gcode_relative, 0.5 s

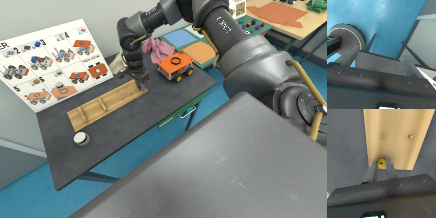R 564 -216 806, 0 0 -100, 96 29 0, 23. L 450 400 962, 0 0 -100, 100 9 0, 110. Base. Head -36 58. Camera 107 -40 1325, 43 -31 -84, -58 -81 0

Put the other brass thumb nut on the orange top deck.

T1 G91 G1 X-2.1 Y-19.0 Z53.2 A0.0 B0.0 C0.0 S0.0
